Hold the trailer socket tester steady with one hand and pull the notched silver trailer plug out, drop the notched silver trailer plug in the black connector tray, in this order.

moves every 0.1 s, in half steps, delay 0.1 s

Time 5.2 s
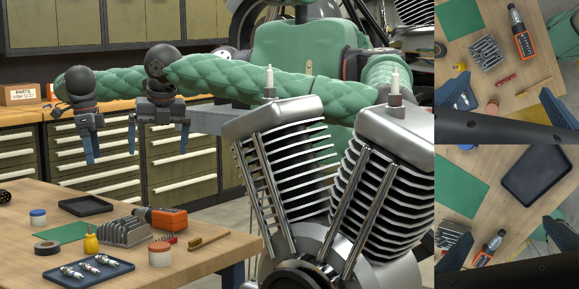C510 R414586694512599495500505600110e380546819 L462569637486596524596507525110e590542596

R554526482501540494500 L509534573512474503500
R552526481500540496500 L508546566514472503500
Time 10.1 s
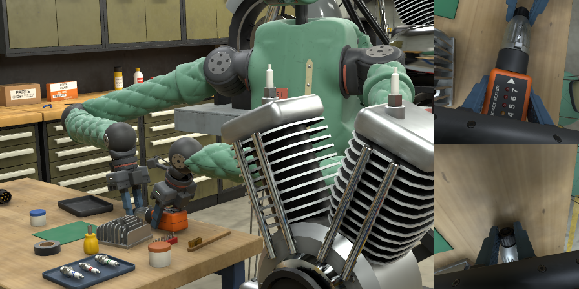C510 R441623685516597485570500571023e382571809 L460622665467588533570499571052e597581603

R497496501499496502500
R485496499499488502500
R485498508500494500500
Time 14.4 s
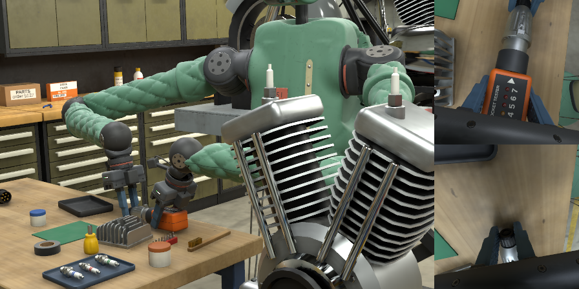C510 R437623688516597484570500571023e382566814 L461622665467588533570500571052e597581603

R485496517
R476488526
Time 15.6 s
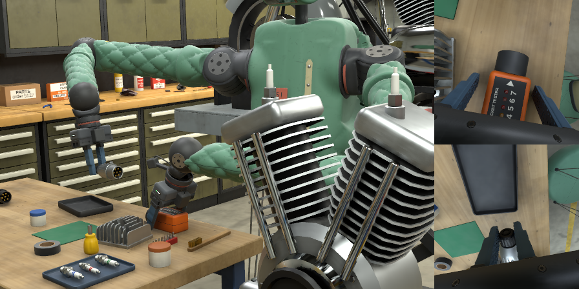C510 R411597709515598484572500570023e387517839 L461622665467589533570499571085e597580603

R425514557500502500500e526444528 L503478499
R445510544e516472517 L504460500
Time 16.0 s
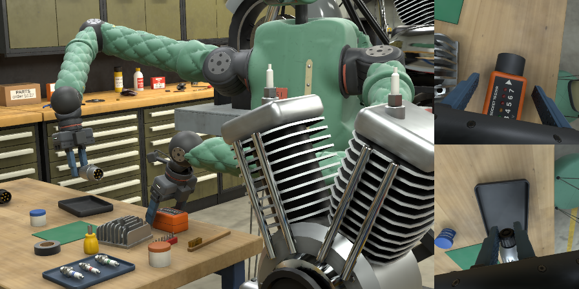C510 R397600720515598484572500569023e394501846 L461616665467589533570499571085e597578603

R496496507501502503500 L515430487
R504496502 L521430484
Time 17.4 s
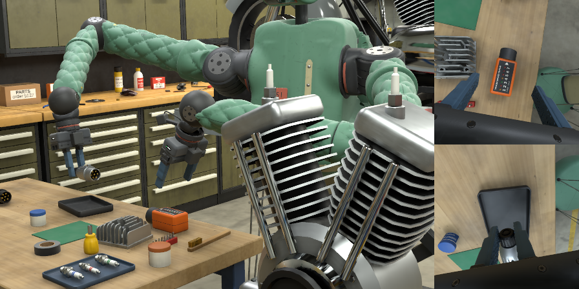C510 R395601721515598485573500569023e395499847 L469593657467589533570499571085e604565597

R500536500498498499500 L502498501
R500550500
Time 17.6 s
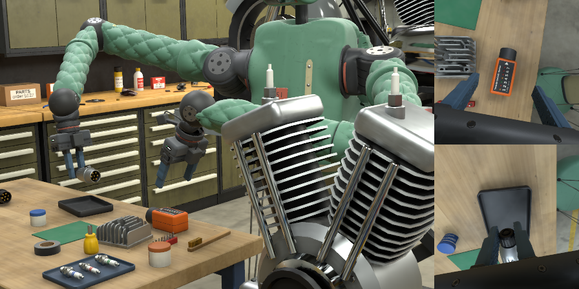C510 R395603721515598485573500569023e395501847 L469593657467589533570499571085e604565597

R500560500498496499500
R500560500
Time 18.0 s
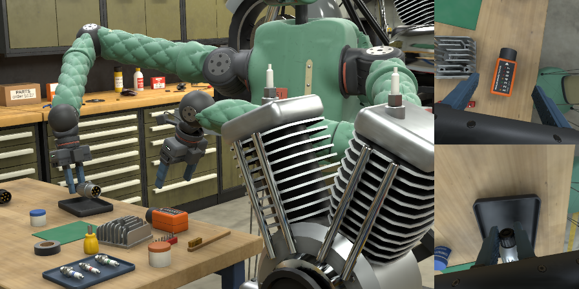C510 R394615721516597484571500570023e392506844 L468593657468589533570499571085e604565597

R504522502
R504516502
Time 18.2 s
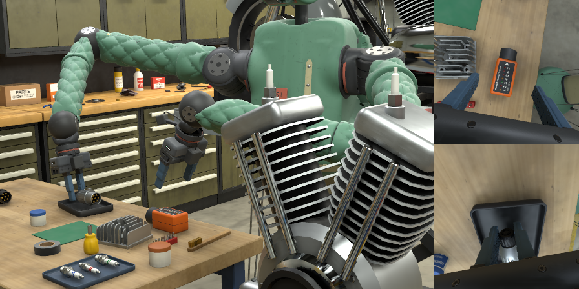C510 R394619721516597484571500570023e391508843 L468593657468589533570499571085e604565597

hold
hold
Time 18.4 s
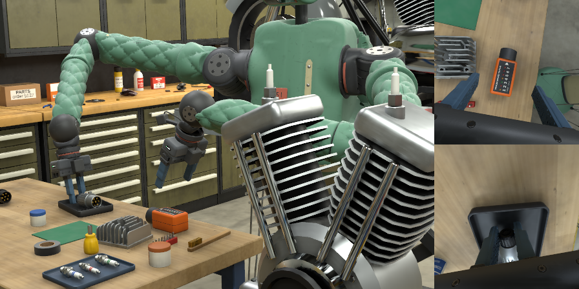C510 R394621721516597484571500570023e390509842 L469593658467589533570499571085e604565597

R502496501
hold
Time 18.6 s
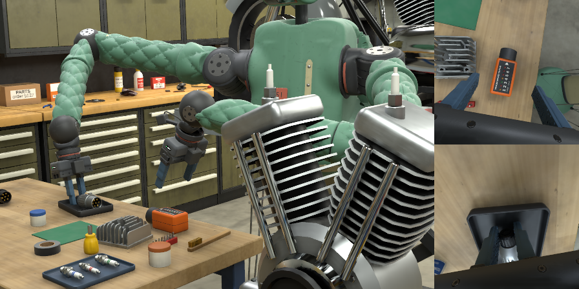C510 R395622721516597484571500570023e390509842 L469593657467589533570499571085e604565597

R502496501499500502524
hold
hold
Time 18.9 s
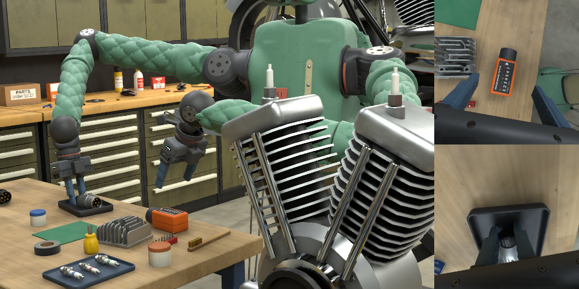C510 R394622721515598484571500570023e390509842 L469593657468589533570499571085e604565597

hold
hold
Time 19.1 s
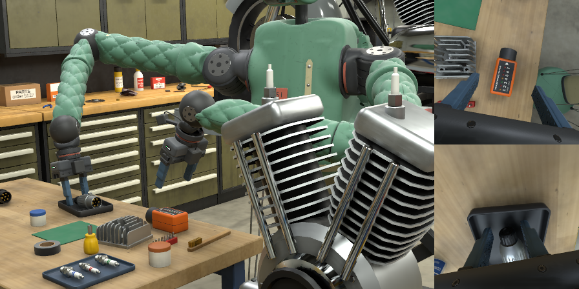C510 R394622721515598484571501570047e390509842 L469593657467589533570499571085e604565597

R504486502
R504474502
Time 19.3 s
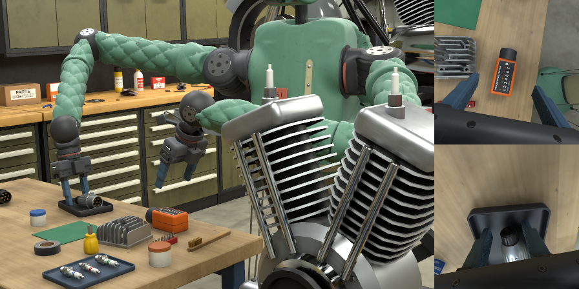C510 R394622721515598484571501570047e390509842 L469593657467589533570499571085e604565597

R502454501
R503436499
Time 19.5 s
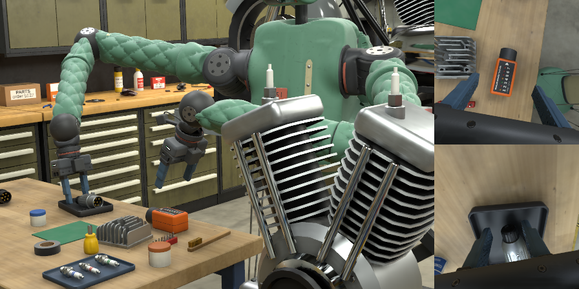C510 R394619721515598484571501570047e391508843 L468593657468589533570499571085e604565597

R504420502
R504412502500500500538
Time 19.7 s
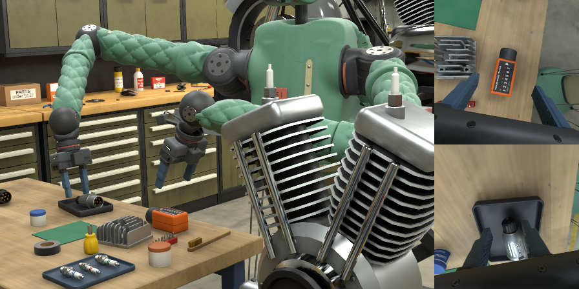C510 R394614721515598484571501570047e392505844 L468593658468589533570499571085e604565597

R502416501
R502428501
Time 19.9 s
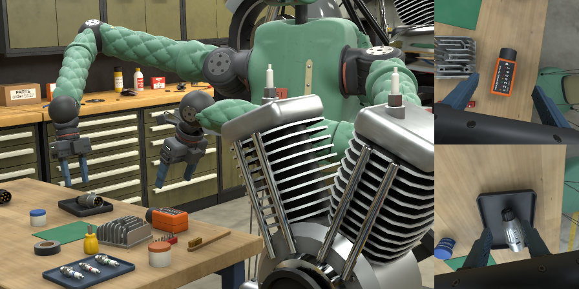C510 R395605721515598484571501570047e394501846 L469593658467589533570499571085e604565597

R502446501
R504464502
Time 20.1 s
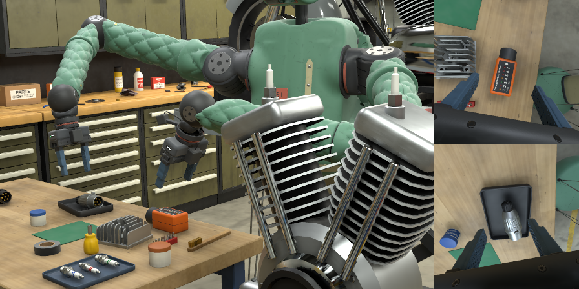C510 R394597721515598484571501570077e396498848 L469593657467589533570499571085e604565597

hold
R502492501
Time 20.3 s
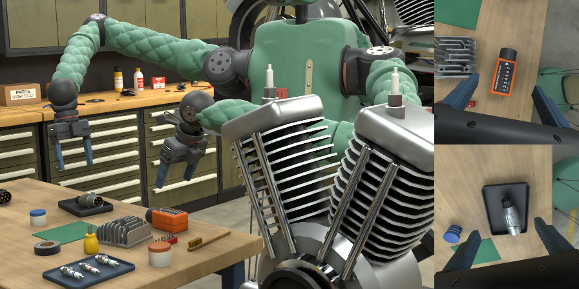C510 R395594721515598484571501570085e397497849 L469593657467589533570499571085e604565597

R504496502
hold
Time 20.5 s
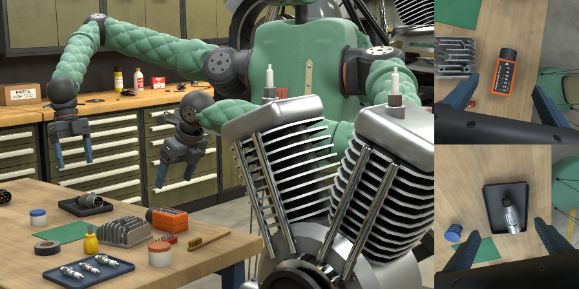C510 R394593721515598484571501570085e397496849 L468593657468589533570499571085e604565597

hold
R502496501
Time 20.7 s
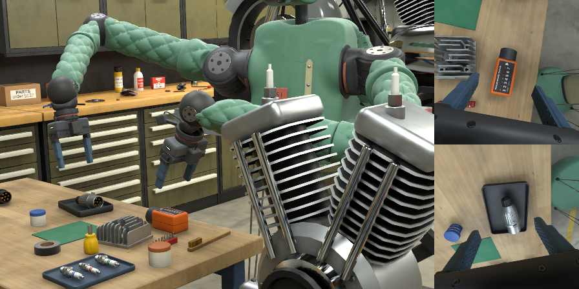C510 R395593721515598484571501570085e397496849 L468593658468589533570499571085e604565597

hold
hold
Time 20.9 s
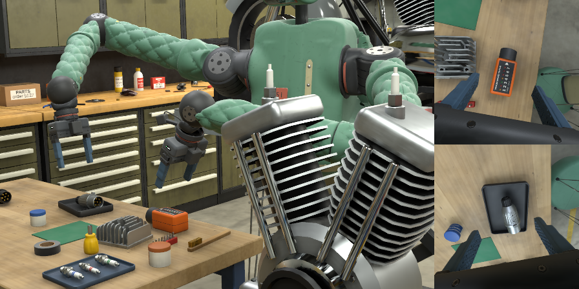C510 R395593721515598484571501570085e397496849 L469593658467589533570499571085e604565597

hold
hold
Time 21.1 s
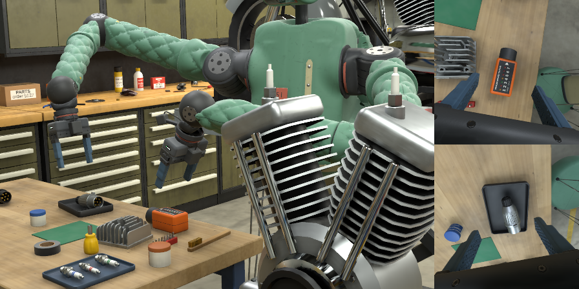C510 R395593721515598484571501570085e397496849 L468593657467589533570499571085e604565597

hold
hold
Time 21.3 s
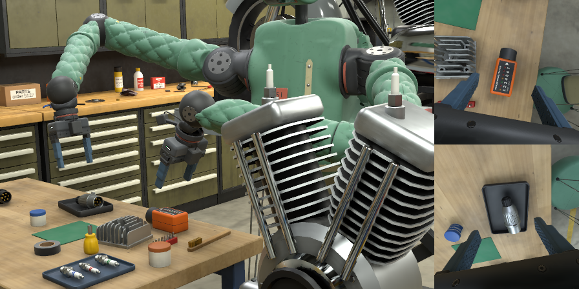C510 R395593721515598484571501570085e397496849 L468593657468589533570499571085e604565597

done
